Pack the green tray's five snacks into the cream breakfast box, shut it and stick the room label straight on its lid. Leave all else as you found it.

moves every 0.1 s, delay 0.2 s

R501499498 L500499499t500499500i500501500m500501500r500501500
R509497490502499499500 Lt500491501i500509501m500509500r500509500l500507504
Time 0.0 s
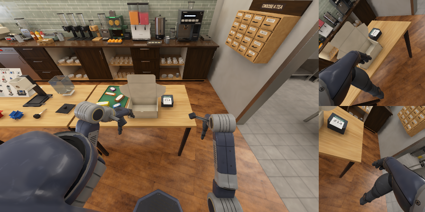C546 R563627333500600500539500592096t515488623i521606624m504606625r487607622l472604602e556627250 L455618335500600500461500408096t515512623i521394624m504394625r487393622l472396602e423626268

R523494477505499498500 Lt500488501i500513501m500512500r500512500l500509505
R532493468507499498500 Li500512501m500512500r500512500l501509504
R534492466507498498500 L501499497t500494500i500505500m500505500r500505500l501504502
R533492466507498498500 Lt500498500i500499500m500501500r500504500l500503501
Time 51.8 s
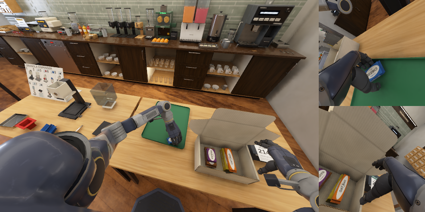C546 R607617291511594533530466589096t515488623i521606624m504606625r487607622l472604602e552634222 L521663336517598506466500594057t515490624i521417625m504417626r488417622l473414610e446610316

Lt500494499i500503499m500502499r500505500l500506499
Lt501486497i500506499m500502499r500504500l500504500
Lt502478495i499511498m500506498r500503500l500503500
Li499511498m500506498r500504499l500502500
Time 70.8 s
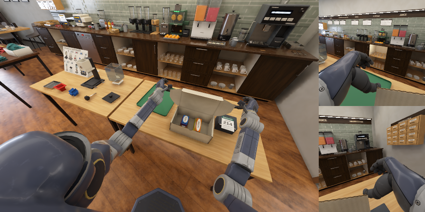C546 R627615373501556583584455529060t515510625i521584625m504584625r488585622l473586609e562621260 L519616420560556557536545418060t515491625i521415626m504416625r488415622l472413609e453618307

R490499489500503500500 L499499485500497500500
R488499488500503500500 L499499482500497500500
R485500486500504500500t503497500 L500499479500496500500
R481500485500505500500t504496500 L503499476500495500500t504503500
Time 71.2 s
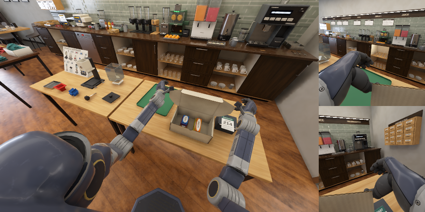C546 R624615369504556583585455526058t512511625i521584625m504584625r488585622l473586609e557623258 L518616415558556559539545420058t513489625i521415626m504416625r488415622l472413609e454622302

R478500485500506500500t505496500 L505500473500494500500t504504500
R476500486500507500500t504496500 L508500472501494500500t504504499
R474500489500507500500 L512500471501494500500t503504499
R471500494500505500500t502498499 L517500473500495500500
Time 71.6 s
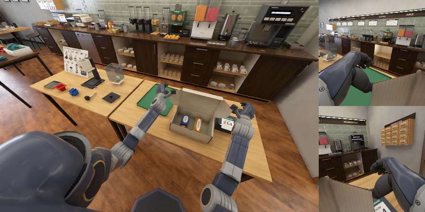C546 R617615362509556583587455520059t514510625i521584625m504584625r488585622l473586609e549626253 L517615406554556563544545422058t514489625i521415626m504416625r488415622l472413609e455626295

R471500498500503500500 L520500477
R482500499 L514499486t501501500
R494499499t500499500
R498499500 Lt501500501
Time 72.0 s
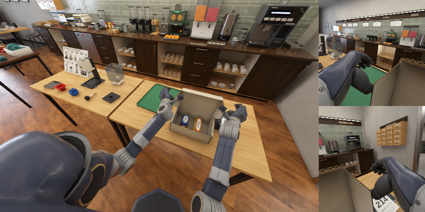C546 R606615359515555582588455514061t517508624i521584625m504584625r488585622l473586609e540627248 L523616395550556566549545425062t516492624i521415626m504416625r488415622l472413609e458628290

hold
Rt500499501
Lt501500500
R496501499500496500500 L503501496500503500500
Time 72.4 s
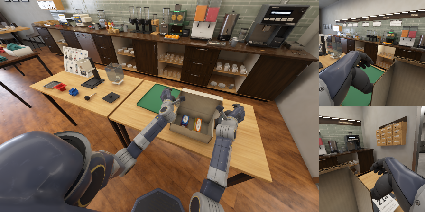C546 R604615359515556582588455514060t516509624i521584625m504584625r488585622l473586609e539627248 L524615394550556566549545425061t516492625i521415626m504416625r488415622l472413609e459628289

R489503500500489500500 L509504491500511500500e491502496
R487504500500484500500t500499500 L511504489500516500500
R490502499500482500500 L507502492499518500500t500501500
R493501499500481501500t501498499 L505501494499519499500
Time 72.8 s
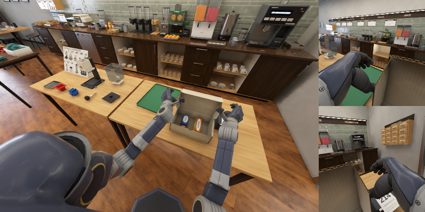C546 R601616360506556583586455524059t515510625i521584625m504584625r488585622l473586609e541628246 L527617392557556560540545420059t516490624i521415626m504416625r488415622l472413609e457629288

R494501500500481501500t502496499 L504500496500519499500t501504500
R494500501500481501500 L505499497500519499500t502505500
R495500502500480501500t503494500 L505498498499520499500t503505500e465482527
R495499503500480501500 L505499498499520500500t504505500e457471536
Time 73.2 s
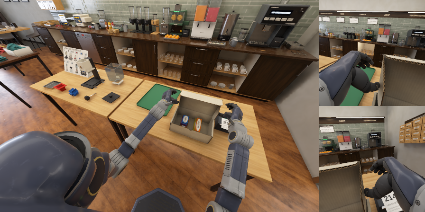C546 R597617360483557581576456548057t513512624i521584625m504584625r488585622l473586609e552631241 L530617389571556542516545412057t513488624i521415626m504416625r488415622l472413609e450629288

R496499503500481501500t504495501 L505500499499519500500e452458544
R496499503500483501500t504495501 L505501498499517499500t504504500
R497499502500486501500 L504501498498514499500
R498499501500489501500t503498500 L504501498498512500500
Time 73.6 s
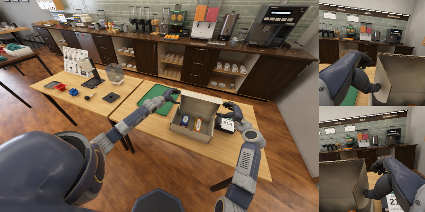C546 R595618361459557571559457568061t514508624i521584625m504584625r488585622l473586609e561629245 L533617388581556519490544411061t515492624i521415626m504416625r488415622l472413609e432616303

R498499501500489500500 L503501499499511500500t502500500
R498499502500487500500t502501500 L502500501499512500500e514408543
R498500503500485501500 L503499501499514500500
R498500503500483501500t502502500 L505499499500517500500t500498501
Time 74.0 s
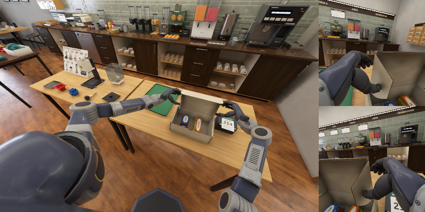C546 R593617362445557561543457580063t516506624i521584625m504584625r488585622l473586609e568625251 L534618388583556501472543414063t517494624i521415626m504416625r488415622l472413609e423574327

R497500503500483501500 L506499498500518500500
R496502498505487498500t501502500e510490511 L503502493504515499500t499498501e519499506
R493506490510492495500e497501499 L499506487509509496500t500498500
R492509485514497494500t500502500 L494510484514503494500t500498500
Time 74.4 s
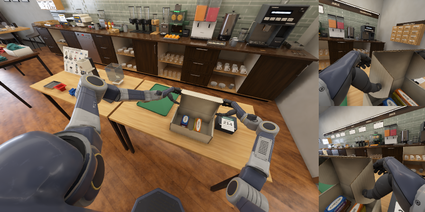C546 R591618362432556547522455586061t517508624i521584625m504584625r488585622l473586609e574620257 L536618386581556482451545425061t516492625i521415626m504416625r488415622l472413609e435561333

R491510483516499493500 L493511482517500493500i500502500m500501500
R492513483517500493500t499501500 L494512483517500492500t500490499i500507500m500504500r500506500l500506500
R493515485518500493500i500499500 L495514484517500492500t500483498i500511499m500505499
R494516487518500493500i500498500 L495516485517500492500t500487499i500510500
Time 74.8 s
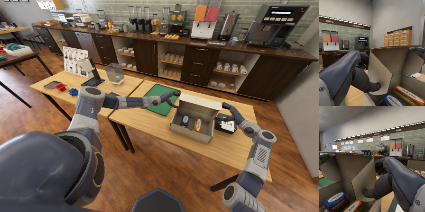C546 R589622357435552556515437576060t516510624i521585625m504584625r488585622l473586609e571623253 L534622381585552490454563438059t516490625i521415625m504416625r488415622l473414609e430571331

R494516487517500493500 L495517486517500493500i500510499m500505500r500507500l500506500
R496513489513498491500 L495514489516501497500t501498500m500505501r500508500l500507500
R499509492508496488500 L496510492515504502500t501502500i500508500m500503501
R502504494504495485500 L496506496513506508500t501503500i500506500
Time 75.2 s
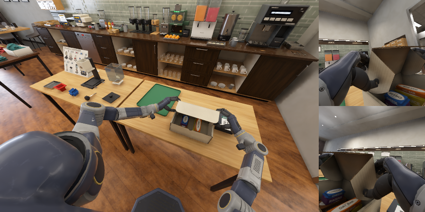C546 R586629351441543568504417556060t515509624i521584625m504584625r488585622l473586609e566627248 L531629375590543503462583459042t515479624i521419625m504424625r488425622l472424609e427588324

R503502496500494484500t500501500 L495504499512507512500t501504500i500505500
R503499497499495488500 L496502499508505509500t500503500m500499500
L499501499503502504500t500503500i500504500
Lt500506500i500499500m500493500r500489500l500490500
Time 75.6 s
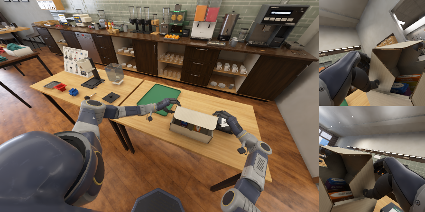C546 R587631350446553565483417553060t515509624i521584625m504584625r488585622l473586609e568626250 L529631375585552504450584477045t515482624i521419626m504425625r488428622l472426609e427584326

R500499499 L499500499500500501500t500507501i500496500m500492500l500488500
Lr500489500
Lt500503500i500498500l500496500
Ll500498500
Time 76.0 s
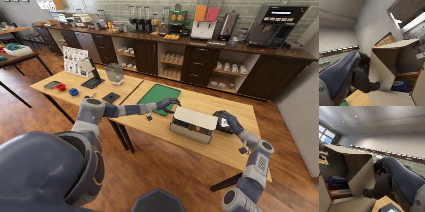C546 R587631349446554565481417553060t515509624i521584625m504584625r488585622l473586609e570625250 L529631375584554504448583478057t515489625i521415626m504417625r488419622l472416609e427583326

L501499499
R499499498 Le504497503
hold
L500499498i499501499
L500499498i499502499
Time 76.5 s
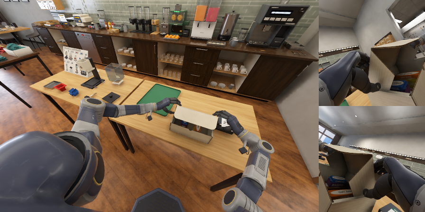C546 R587631349446554565481417553060t515509624i521584625m504584625r488585622l473586609e569625250 L529631375584554504448583478060t515491624i521414626m504416625r488415622l472413609e428582327

hold
R500499499500499499500t500495500i500505500m500505500r500505500l500505499 L496495498501499501500t500498500i500502500m500501500r500505500l500505500
R500500498500499497500i501506500 L482484494502496504500t500492500i501505501m500502500r500506500l500506500
R500500497500499496500i501506500 L470475486504494506500t501485499i501508500m500504499
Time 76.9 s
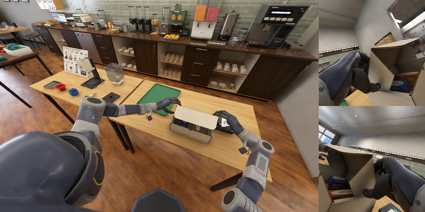C546 R587631349446554564480418553061t515509624i521585625m504585625r488586622l472588609e569625250 L528630374584554505448582478059t515490624i520415625m504416625r488416622l472414609e426581327

R500500496499498495500i500502500 L469475472504494506500t500501500i501502500m500501500r500498500l500499500
R500500497499498495500i500499500 L474479461503495505500l500496500
R501500497500498495500 L480481459503495505500e463488469
R501501497500498495500i500497500 L487484460503495505500t500503500e470492470
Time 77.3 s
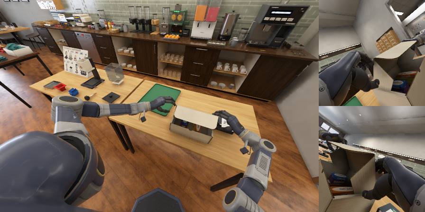C546 R588631349448558563474419553070t515505624i521592625m504589625r488590622l472591608e571625250 L517622367579560514443579477049t515483624i521420625m504419625r488419622l472417609e411573320

R501502497499498495500 L499489463502497504500e480504475
R501502497499498495500i501495500 L513495467502498502500e491521482
R501502498499498495500i501494501 L527501471502498502500
R501501498499498495500i501493501 L537505474
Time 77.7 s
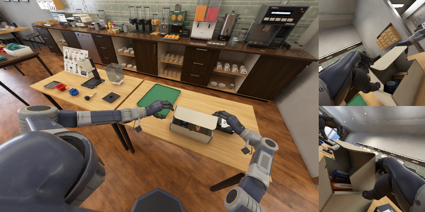C546 R588632348451562561467422553071t515504624i520593625m504589625r488590622l472591608e572624251 L514616351573564522440576477055t515488624i521418625m504418625r488417622l472415609e397572306

R502501497500498495500 L543507475500499501500
R501502497500498496500i500492501 L545508474501499501500
L544508474501499501500
Ri500491500 L544508475501499501500
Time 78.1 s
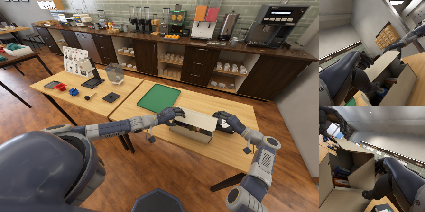C546 R589632347454566559460425552071t515504624i521592625m504589625r488590622l472591608e573624251 L530619339571566525439575476055t515488624i521418625m504418625r488417622l472415609e402593301

L544508475501499501500
L539507478500499501500
Ri500493500 L521504487
L505501495
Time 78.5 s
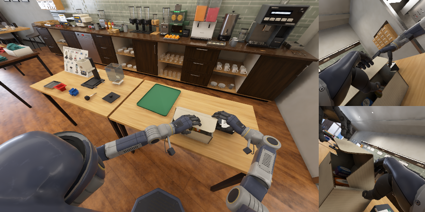C546 R588632347454567559459425552070t515504624i521590625m504589625r488590622l472591608e573624251 L551623328569567526438574476055t515488624i521418625m504418625r488417622l472415609e426623287

hold
hold
hold
L502509503
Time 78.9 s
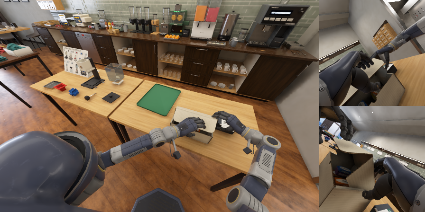C546 R589632347454567559459425552069t515504624i521589625m504589625r488590622l472591608e573624251 L552623327569567526438574476055t515488624i521418625m504418625r488417622l472415609e428624285

R500501498 L503518507
L503522508
R499501498i500494501 L503522508
R499503497 L503522508
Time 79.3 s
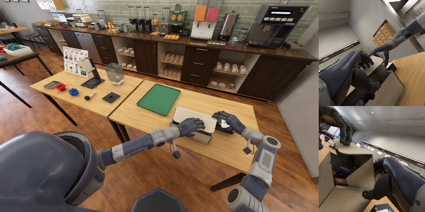C546 R588633347454567559459425552069t515504624i521588625m504589625r488590622l472591608e573624251 L553630330570567526438574476055t515488624i521418625m504418625r488417622l472415609e428623288

R499504496 L503523507
R498507495i499498500 L502524503
R497510493i499499500 L500524500l498502500
R496514491i500499500 L498521496
